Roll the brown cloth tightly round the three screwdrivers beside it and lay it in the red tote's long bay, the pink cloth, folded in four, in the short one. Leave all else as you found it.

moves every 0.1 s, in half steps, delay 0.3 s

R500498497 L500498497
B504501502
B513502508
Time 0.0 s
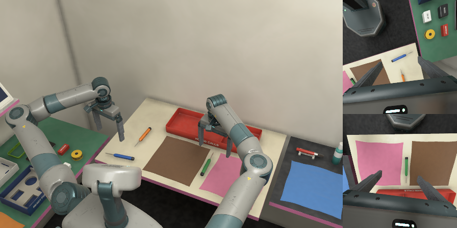C540 R537799535500600500418500558128e563742454 L418786553500600500418500558128e341731520

B525504517
B536506524
B543508528
B546508530
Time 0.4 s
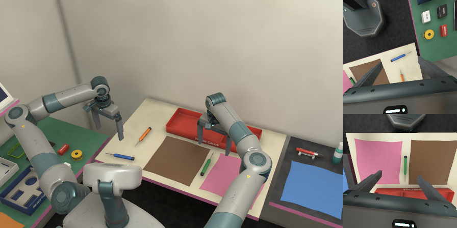C540 R535799541500600500417500556128e563742462 L416785556500600500417500556128e340731522

B545508529
B540507526
B531506521
B520503514
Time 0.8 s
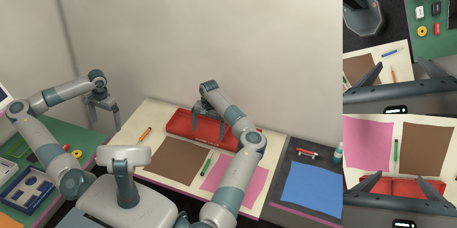C540 R530800567500600499412500548128e564742489 L410786572500600500412500548128e336731530

hold
hold
R504496490500504500485 L504498490500504500484 B500500500
R517508477500524500500 L514520486500526500500
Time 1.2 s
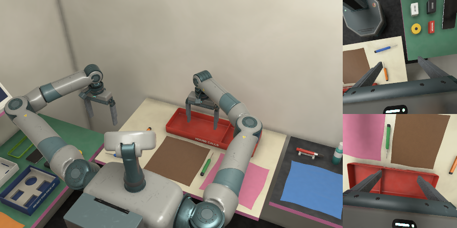C540 R526800580500600499410501545128e564742503 L406786579500600499410500544128e334731534

R534524466500548500482 L528548480500552500473
R550532448500568500500 L538566468500570500500
R555528436500576500485 L544566456500580500484
R555528431500580500500 L544566453501582499500
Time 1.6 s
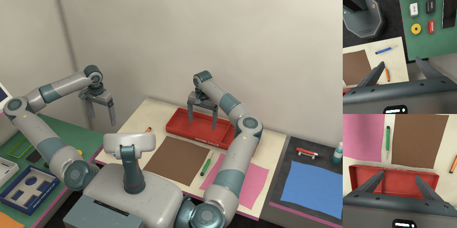C540 R528801577500600499416501554099e567743502 L407789577500600500416500554096e335732535

R555528434500580500485 L542570455501582499484e518510518
R554532435500580500500 L544572456500582500500
R555532436500580500485 L544572456500582500484
R557532435500580500500 L544570456500584500500
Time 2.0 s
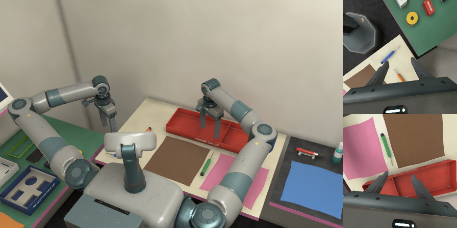C540 R537806567501600500447500584069e580746494 L414800571500600500449500586064e336735537

R557530435500580500486 L544570456501584499484
R555530434501580501500 L544568456500584497500e534512528
R554530435501580501485 L542566458500578497500
R555530436500580500500 L531546469500556500500
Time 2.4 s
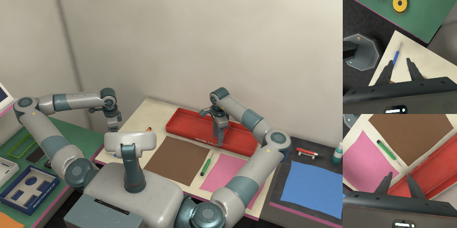C540 R546811557501600500489500599040e591750485 L421812564500600500493500600032e340737541

R552528439499574501500
R538520453499554501500 L507506493500512500500
L501500496
R507502487500512500500
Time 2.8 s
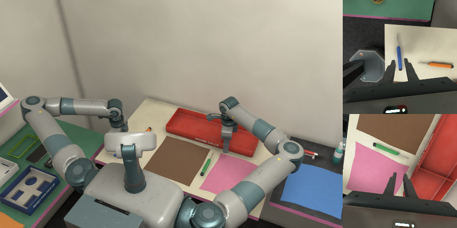C540 R555816547501600500533499595025e600753475 L427821559500600500528500596032e345738545

hold
hold
R501498499
hold
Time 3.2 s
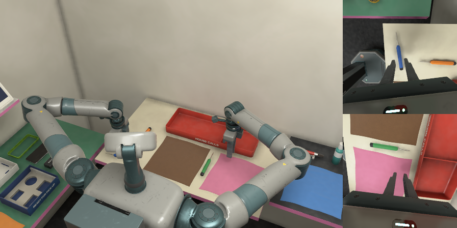C540 R557818544500600500545500589025e602754472 L427821559500600500530500595032e345738545

hold
L501496496
hold
R500498497
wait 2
L500518497500500500497
L500540497500502500497
L500554497
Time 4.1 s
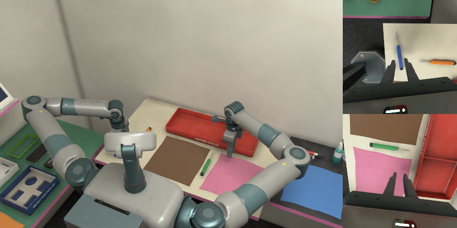C540 R557818544500600500545500589025e602754472 L427821559500600500530500596032e345738545

L500552497
L500540497
L501526499503500500500
hold
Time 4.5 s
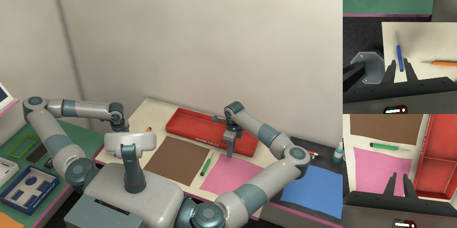C540 R557818544500600500545500589025e602754472 L427827559500600500530500595029e346741546

hold
hold
L501498496
L501498496500500500471
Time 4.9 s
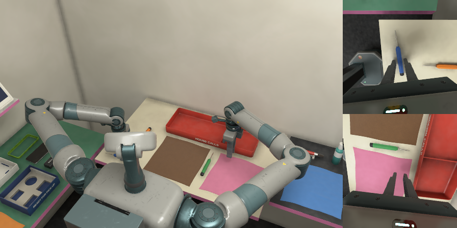C540 R557818544500600500545500589025e602754472 L427832559500600500530500595029e346742546

hold
hold
hold
hold
hold
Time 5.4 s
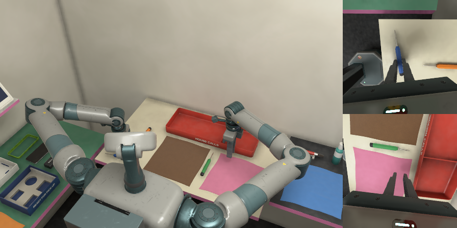C540 R557818544500600500545500589025e602754472 L427832559500600500530500595017e346743547

L501460499
L507424499e500468497
L533406501500502500500e525452511
L566416502500504500500
L603446507499506501500
L630474509500508500500
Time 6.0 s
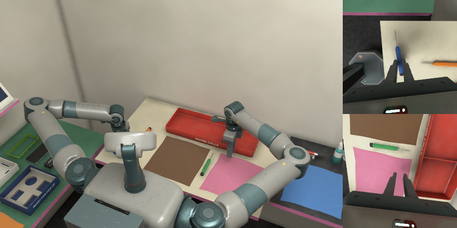C540 R557818544500600500545500589025e602754472 L429823559501600501530499595017e346739546

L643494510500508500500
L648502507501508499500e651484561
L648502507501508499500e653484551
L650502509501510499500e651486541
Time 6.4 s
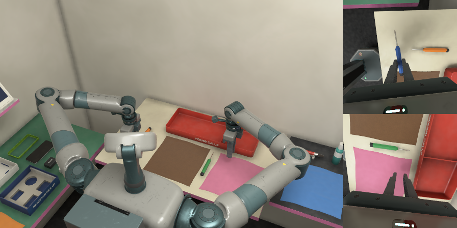C540 R558818544500600500545500589025e602754472 L447817561500600500534500594017e364733556

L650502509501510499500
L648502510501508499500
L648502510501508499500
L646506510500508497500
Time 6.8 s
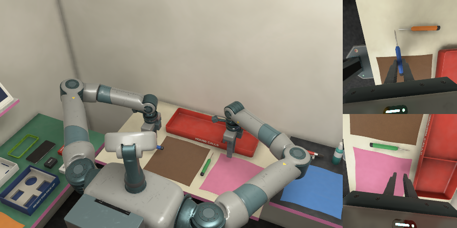C540 R558818544500600500545500589025e602754472 L471818563499600500539500592017e389730564

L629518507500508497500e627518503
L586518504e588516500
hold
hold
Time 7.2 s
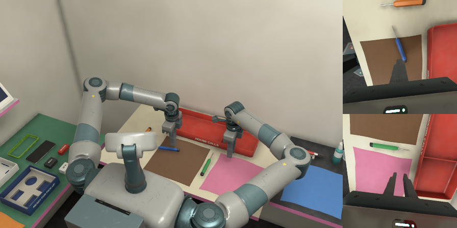C540 R558818544500600500545500589025e602754472 L495819565500600500543500590000e412732566

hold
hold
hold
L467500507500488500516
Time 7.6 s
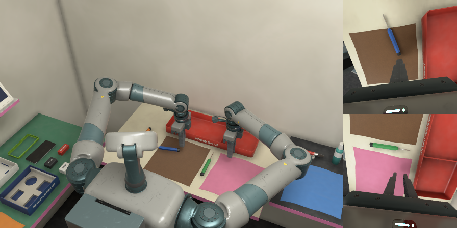C540 R558818544500600500545500589025e602754472 L500821565500600500544500590000e418733566

L435502517500474500532
L407502525500464500500
L402502527500462500500e412500500
L428502518
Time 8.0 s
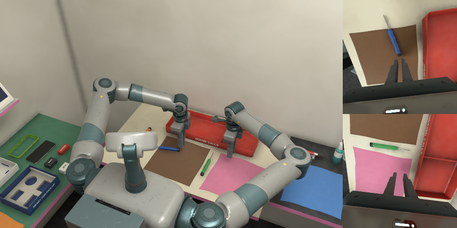C540 R558818544500600500545500589025e602754472 L497821566500600500539500592032e414733566

L460500508499486501500
hold
hold
L499498499
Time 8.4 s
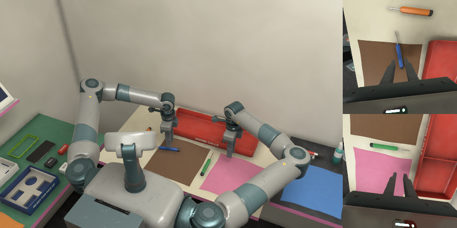C540 R557818544500600500545500589025e602754472 L484822570501600500524500597032e401733566

hold
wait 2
L499498499
hold
hold
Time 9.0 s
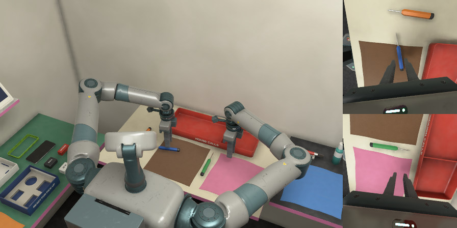C540 R558818544500600500545500589025e602754472 L484822570500600499523501597032e401733566

L501518499503500500497
L504538499503498500497
L504550499
L504548499
L501538499
L500526497
hold
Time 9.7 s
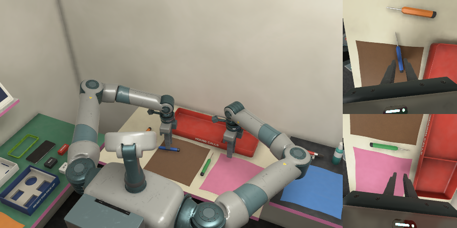C540 R558818544500600500545500589025e602754472 L484828570500600500522500598029e403736567

hold
hold
hold
L499498499500500500471
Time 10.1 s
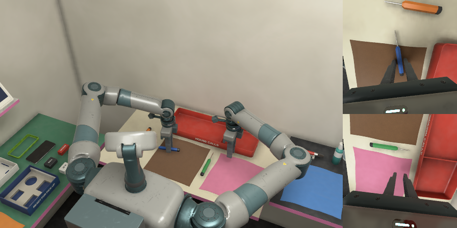C540 R558818544500600500545500589025e602754472 L484832570500600501522500598029e403739567

hold
hold
hold
hold
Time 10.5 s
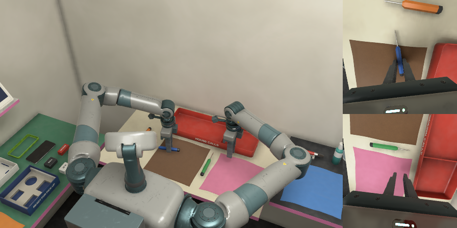C540 R558818544500600500545500589025e602754472 L484832570500600501522500598017e403739567

hold
L500464500
L503434497500502500500e497460494
L520412494501508499500
L544418487500516500500
L576448480500526500500
L596482478500534500500
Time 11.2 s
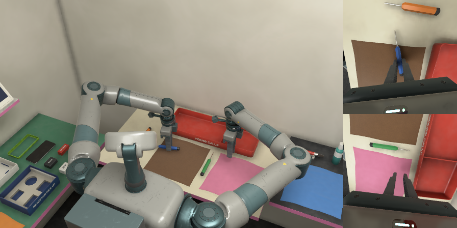C540 R558818544500600500545500589025e602754472 L484828570500600501522499598017e403736567

L595520476500532500500
L578546482500526500500e583530499
L547564487
L523568494501508499500
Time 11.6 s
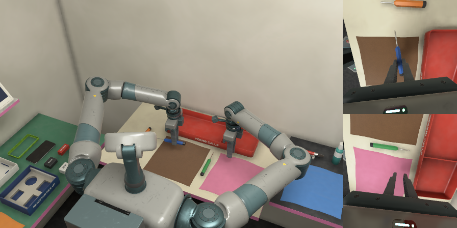C540 R558818544500600500545500589025e602754472 L496819568500600500536500593017e415732566

L506554497
L501534499
hold
L500506497500500500511
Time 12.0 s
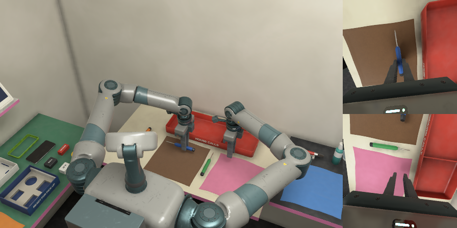C540 R558818544500600500545500589025e602754472 L504829566500600500544500590017e423738566

hold
hold
hold
hold
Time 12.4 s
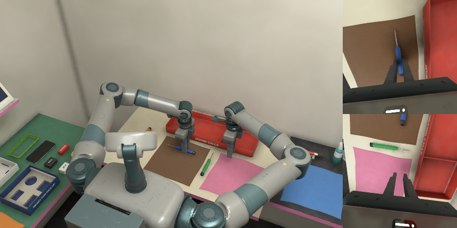C540 R558818544500600500545500589025e602754472 L505832566500600501545499589028e423739566

hold
R482500496500524500500 L493462501
R466502491500550500503 L486432506500496500500
R451504490500570500500 L467424518500478500500
R446504489500576500500 L448442530500456500500e449466500
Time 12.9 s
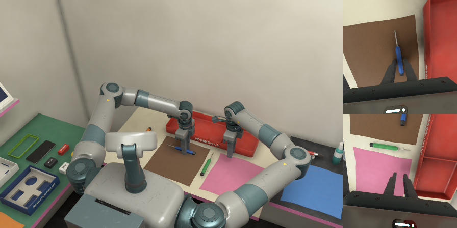C540 R557818544500600500547500588025e602754472 L505831566500600501545500589028e423739566

R446506489500578500500 L426470545500436500500e434478501
R448506490500578500500 L415486554500428500500e425488501
R448506490500580500500 L408496558500424500500e419500501
R446506489500580500503 L405498558500422500500e419500498
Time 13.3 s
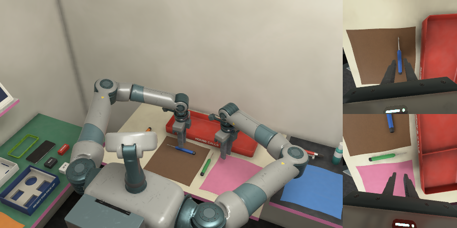C540 R549819543500600500578500563028e600755475 L498821570500600501527499596028e415733566

R446506489500580500500 L404500559500422500500e422500496
R446506489500578500500 L405500558500422500503
R446504489500578500500 L405502558500422500500
R449504489500578500500 L405502558500422500500
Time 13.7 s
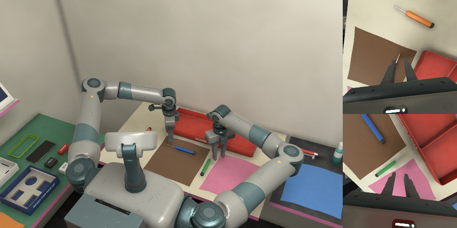C540 R541820541500600500597500523031e597757478 L483821580500600500484500599028e401732566

R446504489500580500500 L405500558501422501500
R449506489500576500500 L405500558501422501500e441502489
R465504490500554500500 L405500558501422501500e445498487
R482502493500530500500 L409500556500426500500
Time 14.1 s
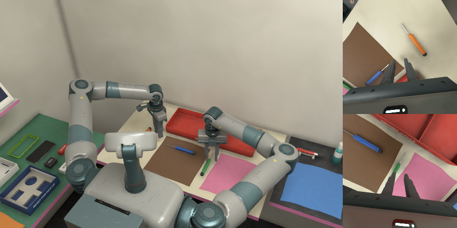C540 R532821539500600500598499479031e594759481 L467822590500600500443500582031e388733564

L435498539500446500500
hold
hold
R501498499
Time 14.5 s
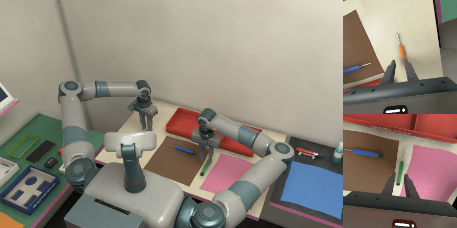C540 R528822539501600499590499457031e592760483 L452822599500600500415500553031e378733562

hold
L500498497
hold
hold
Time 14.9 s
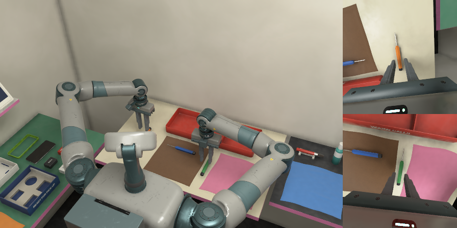C540 R528822539500600499590499456031e592760483 L451822600500600500413500548031e378733561

R501496496
L503498497
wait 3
R500518492501502501500
R499538487
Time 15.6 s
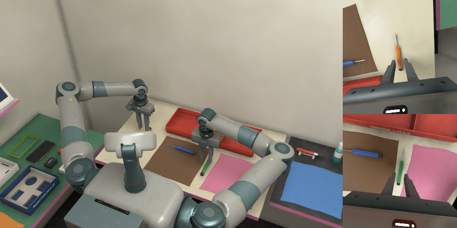C540 R528822538500600499590499457031e592760483 L451822600500600500413500549031e378733561

R500552486
R499550490
R500540494
R500526497
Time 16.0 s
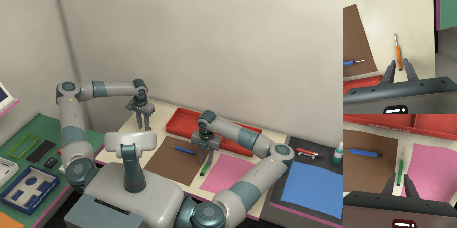C540 R528826537500600500590500456031e593763482 L451822600500600500413500549031e378733561

R500514497
hold
hold
hold
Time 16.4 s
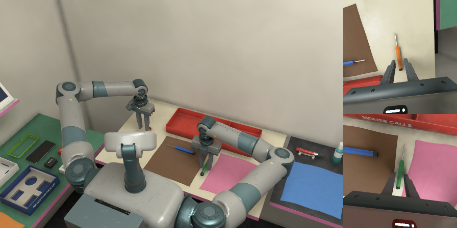C540 R528832537500600500590500456031e592766482 L451822600500600500413500549031e378733561

R500498497501500501470
hold
hold
hold
hold
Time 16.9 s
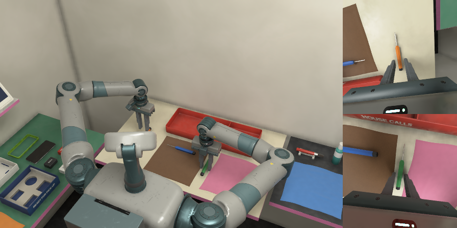C540 R528832537500600500590500456017e593766481 L451822600500600500413500549031e378733561

hold
R496466501501498499500
R490438507501492499500
R482434516500472500500
R473454521500450500500
R466478528500434500500
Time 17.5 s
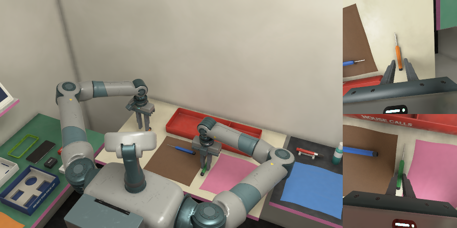C540 R527830537500600501590501456017e592764482 L451822600500600500413500549031e378733561

R459490532500426500500
R458496534500422500500
R455498534500422500500
R456498535503422500500
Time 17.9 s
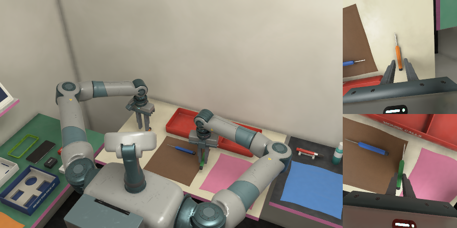C540 R523823541500600500598500482017e588760487 L451822600500600500413500549031e378733561

R455498537503422500500
R455498537501422501500
R455500537500422500500
R456500535500422500500
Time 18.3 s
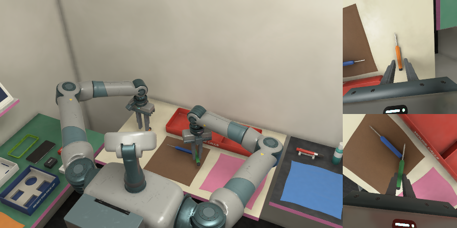C540 R515823547500600500597500525017e580759493 L451822600500600500413500549031e378733561

R458502534501422499500
R460504531501422501500
R467512527501426501500
R473532521501446501500
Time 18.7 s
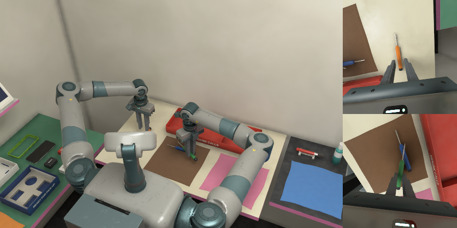C540 R508823553500600499577501564017e572758499 L451822600500600500413500549031e378733561

R479550516
R487548510
R493532504500496500500
hold
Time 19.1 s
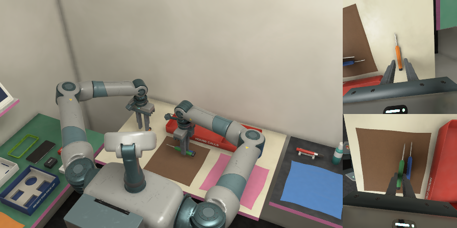C540 R502826558499600499548501588017e566760502 L451822600500600500413500549031e378733561

R500504497500498500511
hold
hold
hold
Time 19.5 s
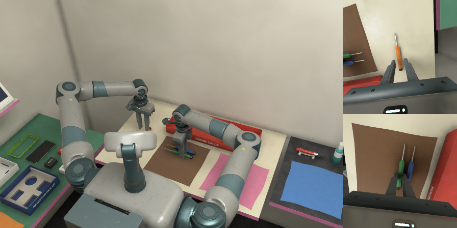C540 R501832559499600499545501589017e565763502 L451822600500600500413500549031e378733561

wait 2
R506462497 L504516496
R516430493 L506534494
R548422486 L506548494
R583438476 L504546496
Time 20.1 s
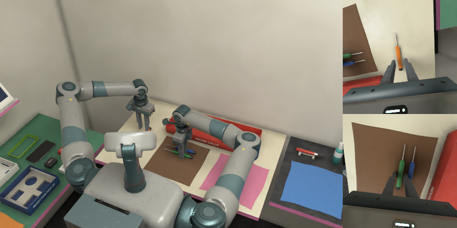C540 R501832559499600499544501590028e565762502 L451822600500600500413500549031e378733562

R615464468 L503536497500500500500
R630478463500500500497 L501524499
R636488461 L501512499
R636490461 L500504497500500500469
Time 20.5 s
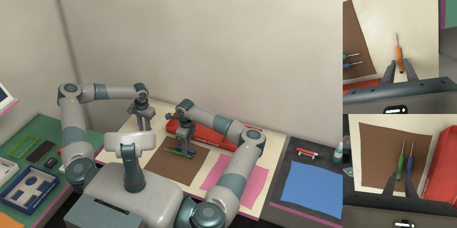C540 R509821557500600500545500590028e574756498 L452829599500600500413500549031e379737563

R636492461 L500500497
R637492462500502500500
R639492461
R632492462
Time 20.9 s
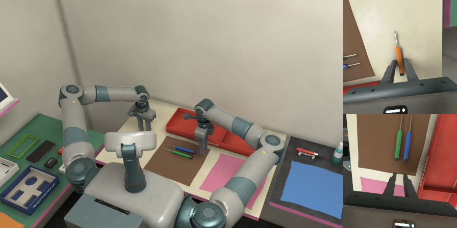C540 R531819551499600500544500590025e590755486 L452832599500600500413500549017e379738563

R596494472
hold
R518498493
hold
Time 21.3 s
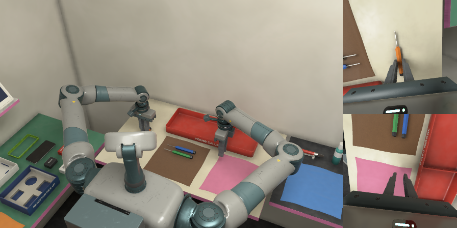C540 R553818546499600500545500589025e601755473 L452832599500600500413500549017e379738563

hold
hold
L500462497
L501428496500502500500e497466494
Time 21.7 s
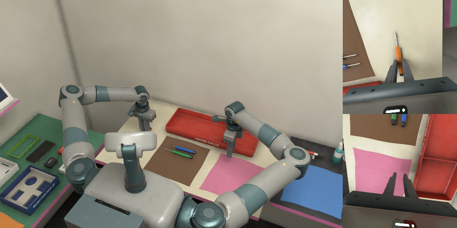C540 R557818545499600500545501589025e602755472 L452832599500600500413500549017e379738563

L513408484500512500500e503456494
L526416469500526500500e514458497
L547444448500544500500
L562470432500560500500
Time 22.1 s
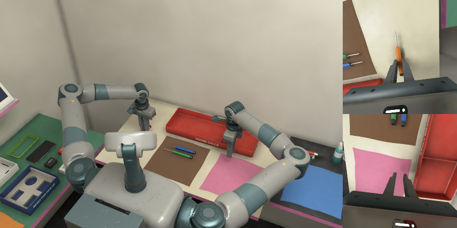C540 R557818545499600500545501589025e602755472 L452824599500600500413500550017e378734562

L574490421500570500500
L579498415500576500500
L579502412500578500500e564496513
L579502412500578500500e569498513
